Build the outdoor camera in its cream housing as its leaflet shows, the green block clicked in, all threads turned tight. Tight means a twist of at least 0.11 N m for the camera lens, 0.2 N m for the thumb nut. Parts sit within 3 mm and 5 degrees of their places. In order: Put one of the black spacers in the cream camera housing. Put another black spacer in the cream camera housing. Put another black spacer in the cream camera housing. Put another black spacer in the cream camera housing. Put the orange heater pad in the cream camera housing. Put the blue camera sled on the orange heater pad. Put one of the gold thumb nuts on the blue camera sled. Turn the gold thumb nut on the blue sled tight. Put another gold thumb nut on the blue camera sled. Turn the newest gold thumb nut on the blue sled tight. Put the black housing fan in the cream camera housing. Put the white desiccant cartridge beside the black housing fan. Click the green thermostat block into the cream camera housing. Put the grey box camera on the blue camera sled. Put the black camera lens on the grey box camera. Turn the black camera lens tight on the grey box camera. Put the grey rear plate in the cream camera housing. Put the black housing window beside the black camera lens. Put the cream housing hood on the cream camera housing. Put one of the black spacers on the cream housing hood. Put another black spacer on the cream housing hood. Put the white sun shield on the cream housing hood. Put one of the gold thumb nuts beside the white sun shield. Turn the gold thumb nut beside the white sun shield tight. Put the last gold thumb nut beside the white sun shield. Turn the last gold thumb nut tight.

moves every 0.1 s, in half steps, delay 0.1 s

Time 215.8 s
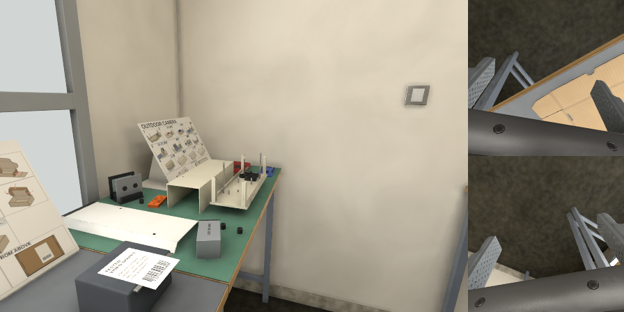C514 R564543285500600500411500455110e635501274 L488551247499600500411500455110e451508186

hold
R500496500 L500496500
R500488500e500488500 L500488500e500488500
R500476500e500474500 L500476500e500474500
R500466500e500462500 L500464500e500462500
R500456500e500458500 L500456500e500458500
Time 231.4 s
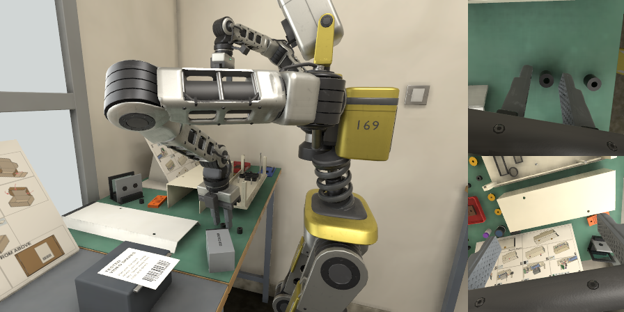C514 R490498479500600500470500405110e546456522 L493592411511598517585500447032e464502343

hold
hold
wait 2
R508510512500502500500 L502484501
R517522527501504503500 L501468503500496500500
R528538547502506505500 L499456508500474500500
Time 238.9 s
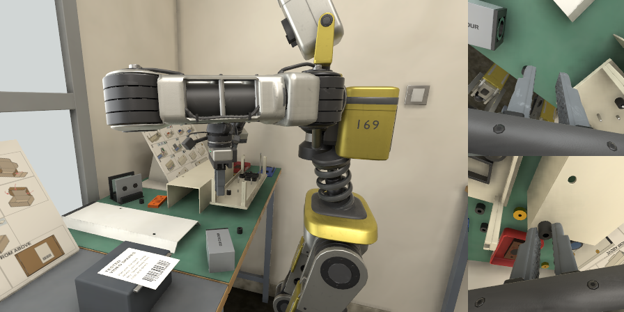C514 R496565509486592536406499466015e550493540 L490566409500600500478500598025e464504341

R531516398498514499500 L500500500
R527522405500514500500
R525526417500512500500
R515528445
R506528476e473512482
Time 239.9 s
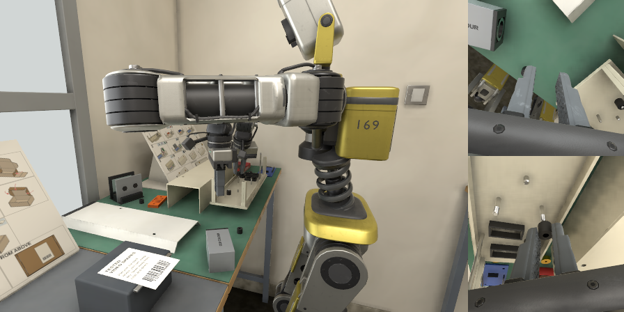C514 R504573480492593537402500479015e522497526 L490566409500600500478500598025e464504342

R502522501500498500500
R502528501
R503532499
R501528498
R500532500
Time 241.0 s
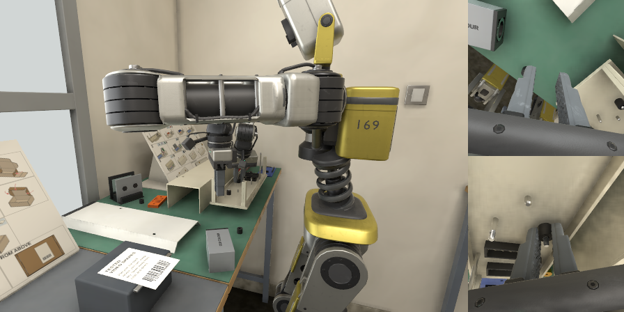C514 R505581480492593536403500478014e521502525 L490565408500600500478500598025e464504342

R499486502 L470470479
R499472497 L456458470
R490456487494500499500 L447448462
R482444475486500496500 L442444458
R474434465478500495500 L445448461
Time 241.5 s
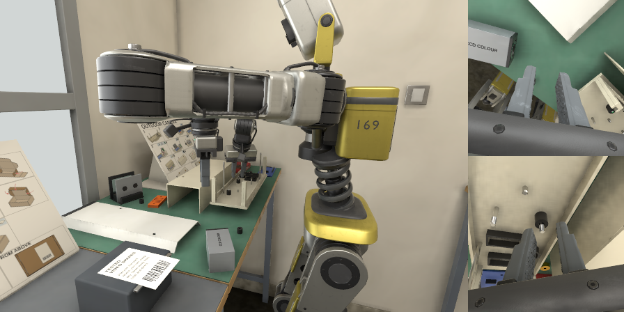C514 R503574478492594533403500478024e522499526 L480555401500600500478500598025e468499331

R469426456475500493500 L453456467502500501500
R465422450472500495500 L467468475
R465422450472500495500 L478478484
R467428455475500493500 L490490493
R471438461478500495500e497476492 L496498498
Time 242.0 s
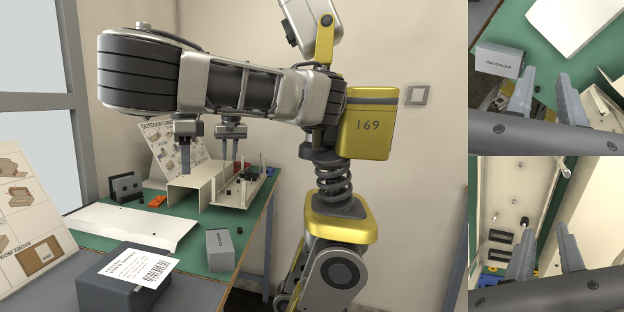C514 R495554466497599510402500478024e524490527 L470546394500600501478499598025e474495322

R479456472484500496500
R488472482490500498500
R494488493
hold
R500500500
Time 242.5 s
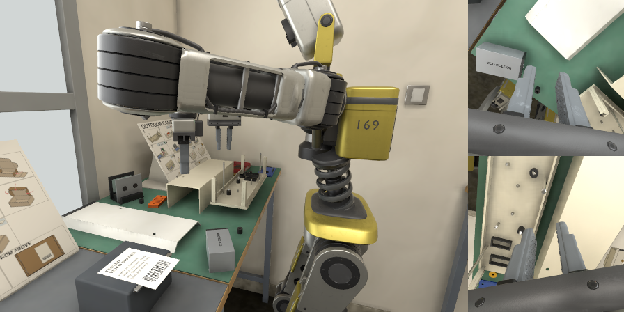C514 R491546461500600500403500478024e523487525 L470546394500600501478499598025e474495321

hold
B500500499
B499500491
B497500475
B496500458
R503500503 L501498503 B495500444
B494500436
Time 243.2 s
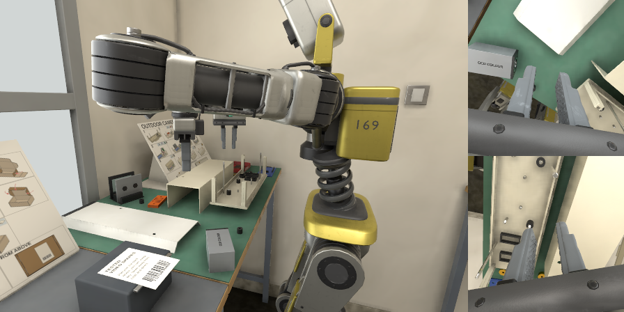C514 R497546466500600500401500486024e532487527 L470546402500600501487499599025e469495327

L501500503 B493501433
B493501436
L500500500 B494500444
B496500457
L498500499 B497500473
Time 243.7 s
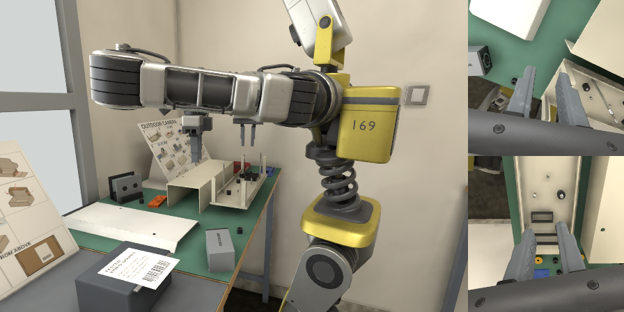C514 R514546479500600500400500509024e563487530 L473546422500600501510500600025e455495351

hold
R497500497 L500500496
hold
hold
hold
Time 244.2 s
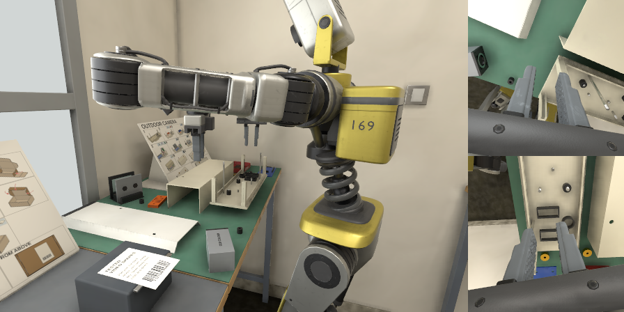C514 R516546480500600500401500512024e569487530 L474546425500600501513499599025e453495355

L489506506500504500500
L473514512500510500500
L451526523500518500500
L434534533500524500508
L423542539500528500500
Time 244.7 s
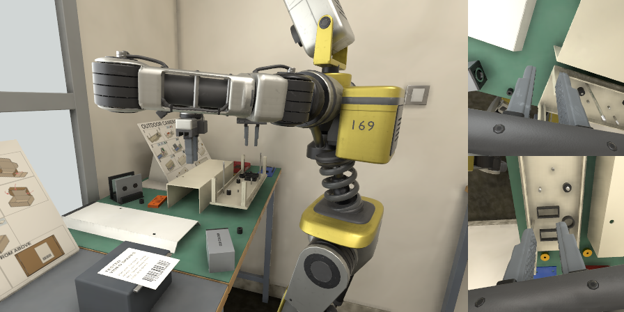C514 R516546480500600500401500512024e569487530 L467550428500600501522499598029e453497356

L415546542500530500500
L412548543501532503500
L412546543501532503500
L412546543502532501500
L412546543500532500500e498512556
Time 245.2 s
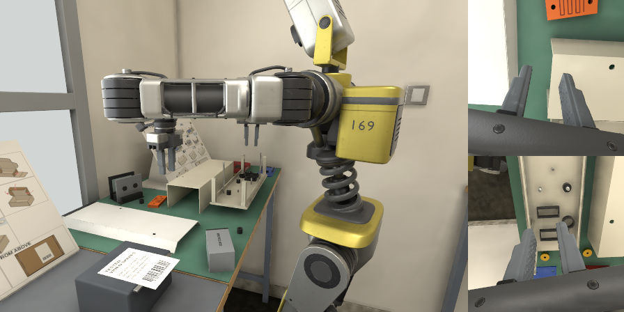C514 R516546480500600500401500512024e569487530 L444562439500600500548500588033e451503366

L412548543499532502500
L412544543501532503500
L420544540501528503500
L431540534501524503500
L458536521502516501500
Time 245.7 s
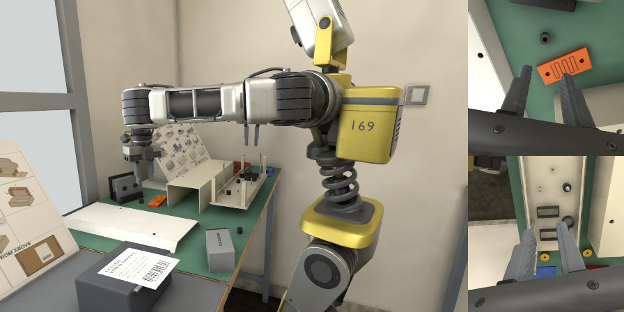C514 R516546480500600500401500512024e569487530 L422574450500600499570500571033e452508383

L483530510
L497518503
hold
hold
hold
L500514500
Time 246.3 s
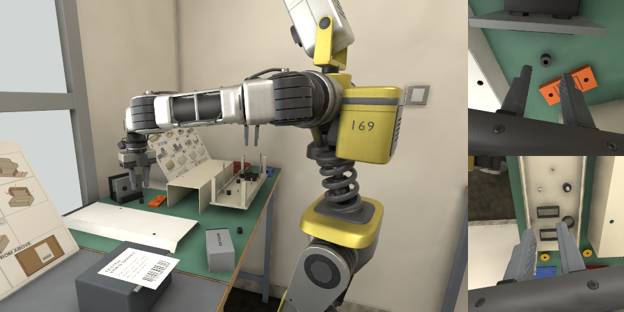C514 R516546480500600500401500512024e569487530 L419579452500600500574500568033e453511389

L500530500499500502500
L500546500
L500552500
L500548500
L500536500
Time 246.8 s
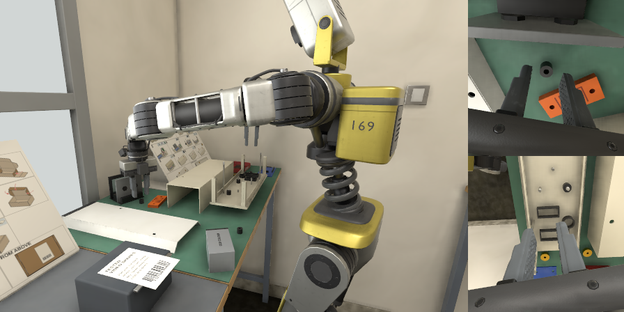C514 R516546480500600500401500512024e569487530 L419588452500600500574500568033e454515391

L500518500
hold
hold
L500498500500498500478
hold
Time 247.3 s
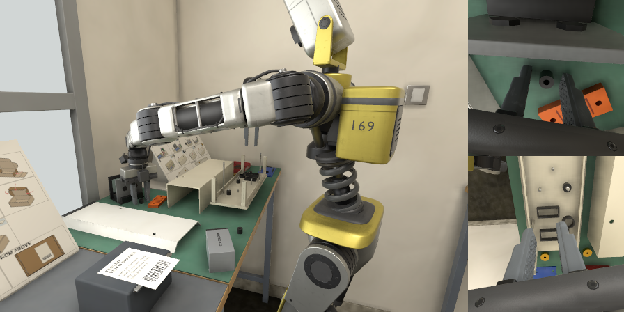C514 R516546480500600500401500512024e569487530 L419593451500600500574500568033e455518392

L500500500
hold
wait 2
R501500513500506500500 L500484500
R504500532500514500500 L505466498
R505500559500526500500 L524448491500504500500
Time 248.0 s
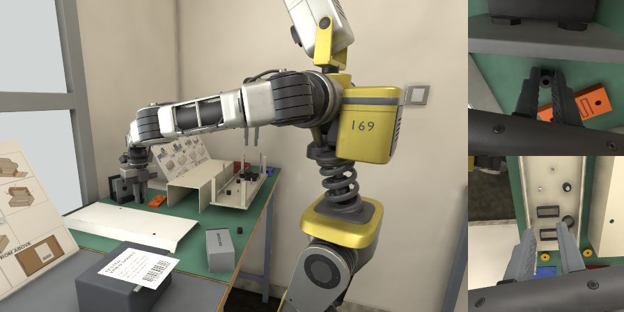C514 R516546480500600500401500512024e569487530 L419592451500600500573500568015e455517392

R506500579500536500508 L545438482500506500500
R507500595500542500500 L558426477500506500500
R509500602500546500500 L567420474500506500500
R509500606500546500500 L573420472499508497500
R507502605500546500500e548502505 L575422473499508497500
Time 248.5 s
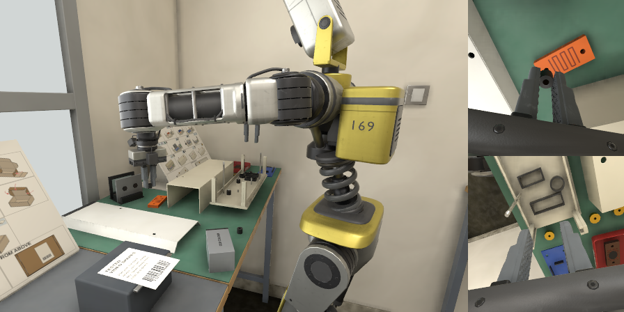C514 R518546502500600500411500545032e583490534 L430574447498600500576501565015e451508378

R509510602502548501500 L582434476499508497500
R507524596502550501500 L594448479498508499500
R507552579500550500500 L603466483498508499500
R506578563500550500500 L608480487499508497500
R504592552501548498500 L611494491499508497500e499492506
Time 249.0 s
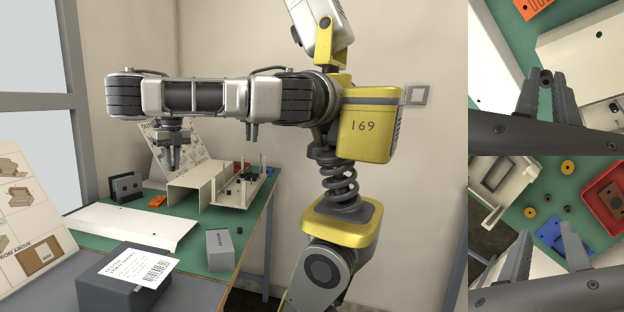C514 R520551528500600500439500579032e592493535 L453559441498600500581501559015e451501369

R502592546502546501500 L611500495501506498500e499492517
R502586540502542501500 L611502500501506498500
R503576534500536500500 L612500502499508497500
R500556520500520500500 L611500506498508499500
R501536509 L607504509498508499500
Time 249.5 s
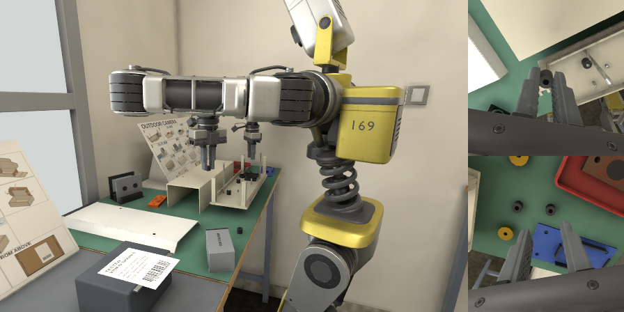C514 R521572539500600500472500596032e591502536 L479558440499600501584500555015e451500375

R499518502 L599522512500508500500
R500506500 L587542515501508498500
L559564519501506498500
L531574520501506498500
L512564512
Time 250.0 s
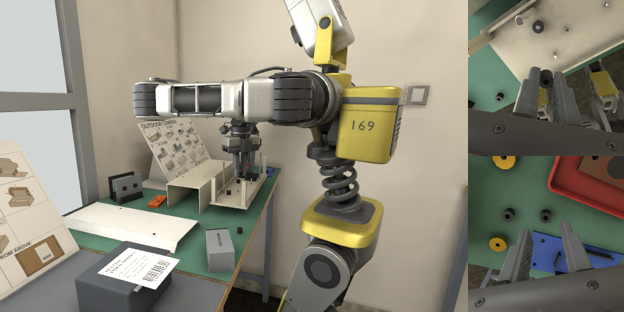C514 R521579541500600500478500597032e590504536 L506566444499600500588501548015e454505394

L505542504
L499520502
hold
hold
hold
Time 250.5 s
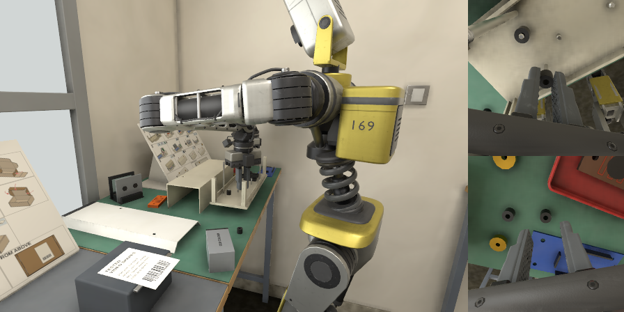C514 R521579541500600500478500597032e590504536 L508576445500600500589500546015e455511396

R500514500 L500508500
R500532500 L499516502
R500548500 L499520502e503506503
R501552498 L497520501e503504503
R501546498 L500520500
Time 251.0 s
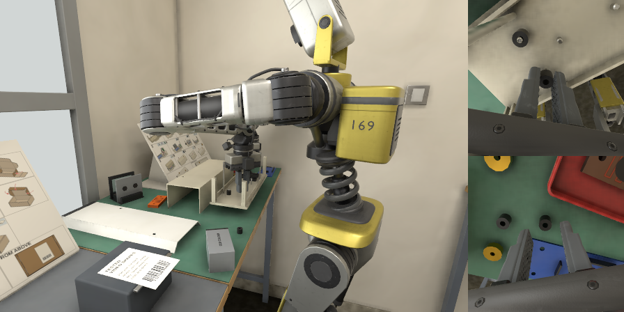C514 R521586541500600500478500597032e589506535 L507579445500600500589500546015e456513396

R500534500502502501500 L500518500
R498518499 L500510500
L500504500
R500500500
R500500500499500502478
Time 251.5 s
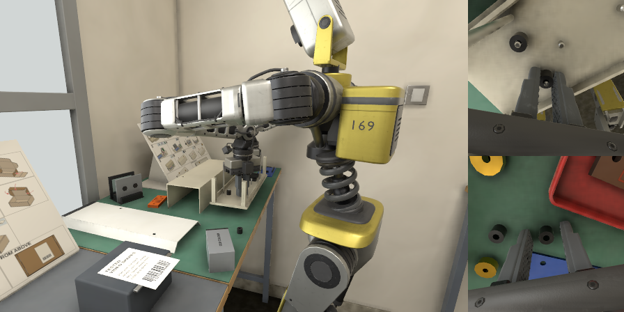C514 R521593541500600501478499598032e587509535 L507582446500600500589500546015e456514396

hold
R500500500
hold
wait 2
R500486500 L500502500500500500510
R500468496 L500498500500500500509
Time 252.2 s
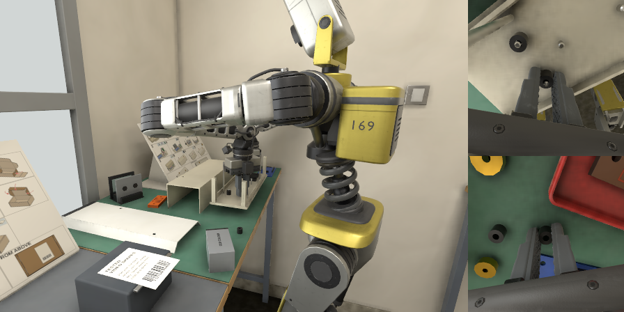C514 R521592541499600500478500598014e588509535 L507582446500600500589500546020e456514396

R499450478e506474502 L500484500
R497438455 L498466499500498500500
R495428439 L489446500500492500500
R496424433499498497500 L480428502500486500500
R495426426 L470410505500478500500
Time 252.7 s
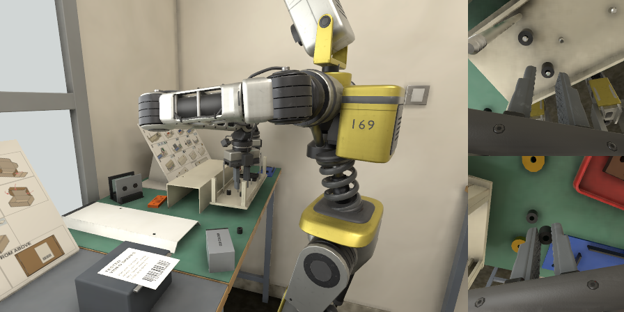C514 R520577531499600501478499598014e590503536 L506573446500600500587500550024e455510396

R494436417 L464402504500474500540
R494460406 L452404506500472500540
R494484397e460486496 L439414506498472499540
R493498395e450490494 L421438507498470499536
R493502395e445494492 L403462509500470500500
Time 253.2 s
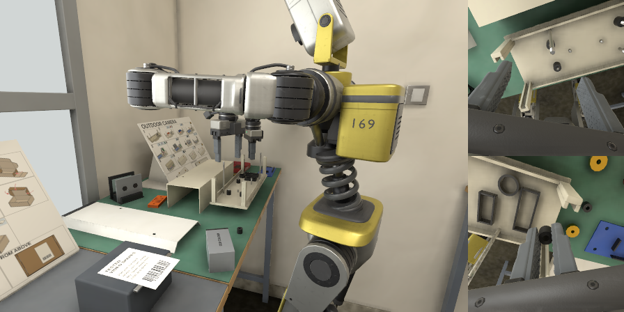C514 R519565507500600500478500597014e585498535 L493549447500600500572500569089e453497388

R494510393 L394484509499472502500
R492516397 L391494510499474502500
R495522404 L389500511500474500500
R495524420 L389502511500474500500
R498528449 L391508510501472503500
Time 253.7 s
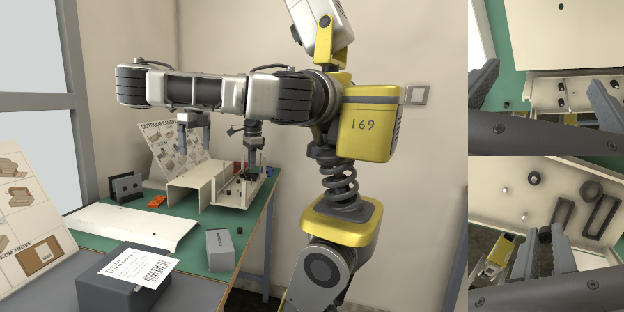C514 R518569480500600500478500597014e568499531 L465546450501600500552500585100e451496379

R498528480 L396520510501472503500
R500518496 L407544510500470500500
L422568510500470500500
L440590507499472502500
L455598505501474503500
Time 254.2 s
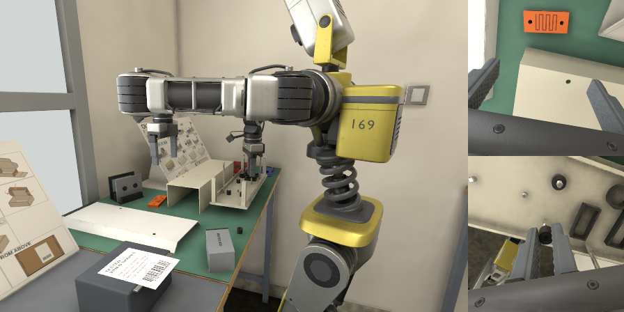C514 R517574475500600500478500597014e562502529 L440557452501600500528500596100e451500380

L465596505501476503500
L472586503502478501500
L484564502
L493542501500496500500
L499520502
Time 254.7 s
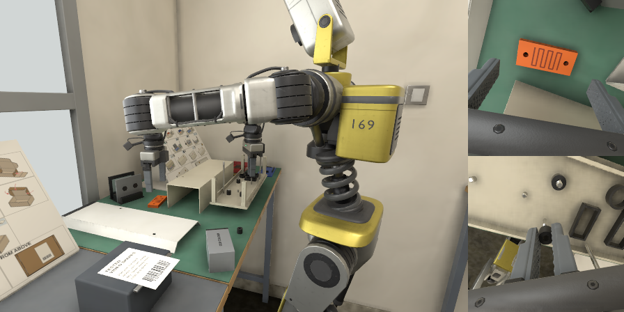C514 R517574475500600500478500597014e562502529 L433578452500600500511500599100e452511383

hold
hold
hold
hold
R501508498 L500512500e499498502
R501516498e496502498 L500528500
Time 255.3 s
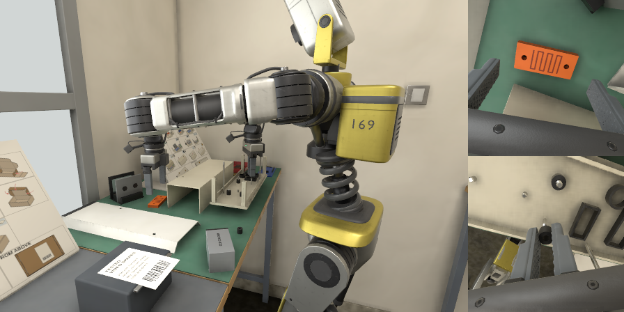C514 R517574475500600500478500597014e562502529 L433580453500600500511500599100e453512384

R501520498 L500544500499500502500
R500520500 L500552500
R500524500 L501546498
R500522500 L500534500
R500520500 L500516500
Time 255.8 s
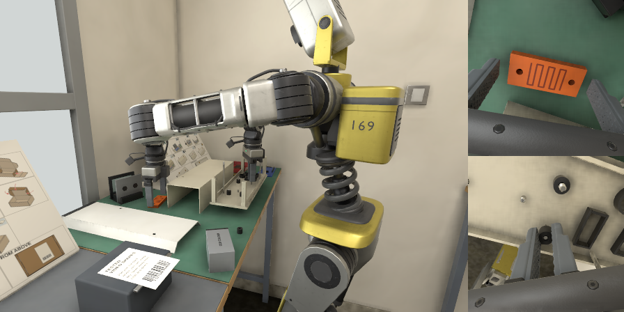C514 R517579475500600500478500597014e561504529 L433590452500600500511501599100e453516386

R500518500 L500506500
R500512500
hold
L500500500500500500477
hold
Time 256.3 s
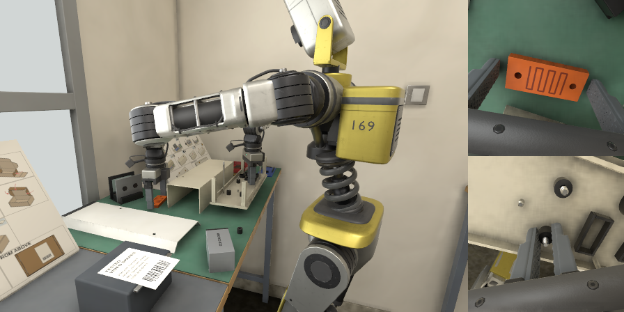C514 R517582475500600500478500597014e561506528 L433593452499600500511500599098e454517386

hold
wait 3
R500502500500500500510 L499482502
R500500500 L501462507
R500486500 L507442529502502501500
R502466501500498500500 L516428548500504500500
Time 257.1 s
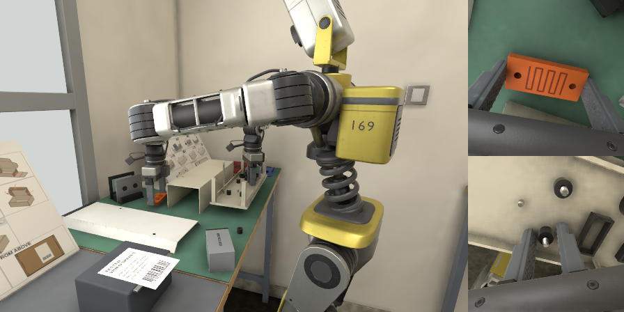C514 R517582475500600500478500597024e561506528 L433589453499600500511500599083e453515386

R509444510501490498500 L525416565500506500500
R519428521502482496540 L531414570500506500500
R531420535502474494540 L548422566500506500500
R541422552502468494526 L569436558500506500500
R547446572503464493500 L595458543501506498500
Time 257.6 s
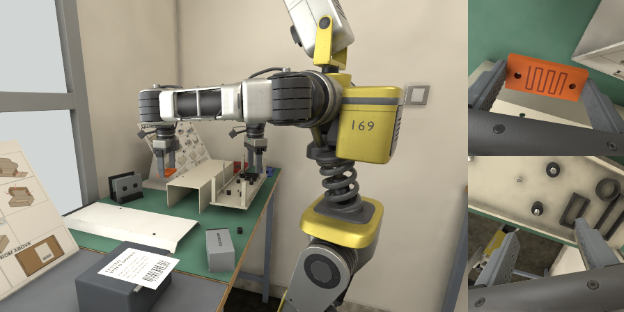C514 R521567479502600501466499594064e567497531 L440568469499600500515500599083e455507398

R552474587503466493500e596484519 L609480529501506498500
R554492597503466493500e601494513 L613494520500506500500
R553498599503468493500 L617498517498506499500
R553500599505468493500 L618500513498506499500
R553500599504468495500 L618500513501506498500
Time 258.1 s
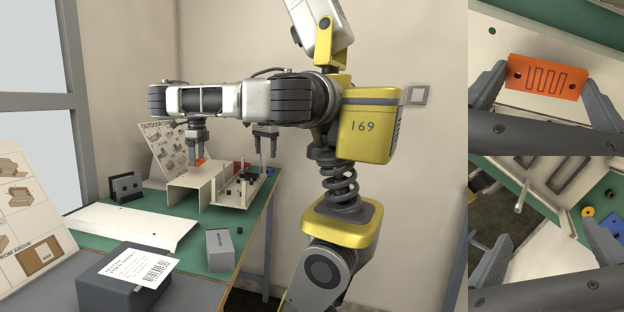C514 R535560502507600505439500579080e592494535 L468562477499600500521500598083e458504405

R553502599506468496500 L617502511501506498500
R551504600507466494500 L613506505501506498500
R539514603507464494500 L599518477498506499500
R523526603507464494500e532508492 L582532446498506499500
R501540600506466496500e503500499 L556542426501506498500
